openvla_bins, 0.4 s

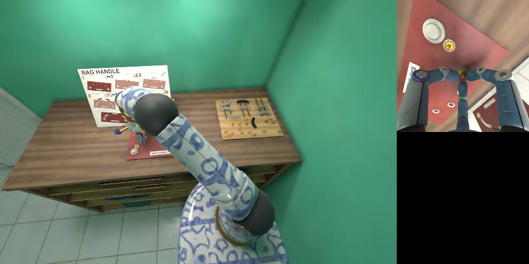R -280 22 813, 0 57 82, -10 -82 57, 15, tips 0 -16 132, 13 8 132, -13 8 132. Base. Head -6 56. Camera 710, 0 -57 -82

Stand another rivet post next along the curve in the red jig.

166 107 109 128 128 128 34 128 127 128 129 128 128 127 129 128 128 128 128 128 128
